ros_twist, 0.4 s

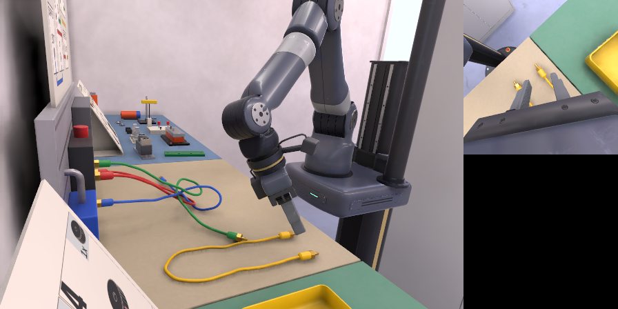R 402 289 935, -45 22 -87, 44 90 -1, 41. Base. Camera 755 705 1209, -42 -86 -27, -90 42 7

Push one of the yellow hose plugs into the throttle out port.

twist: {linear: {x: -0.004, y: 0.002, z: -0.005}, angular: {x: 0.00, y: -0.01, z: 0.01}}
gripper: {position: 0.041}
cmd_vel: {linear: {x: 0.000, y: 0.000}, angular: {z: 0.000}}
